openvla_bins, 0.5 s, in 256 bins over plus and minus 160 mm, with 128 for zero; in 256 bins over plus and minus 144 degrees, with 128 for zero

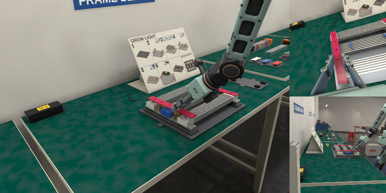R 132 35 866, -41 45 79, 76 -31 57, 29. Base. Camera 1302, -5 -90 -43

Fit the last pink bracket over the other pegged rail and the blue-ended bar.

126 124 127 128 128 128 33 128 128 128
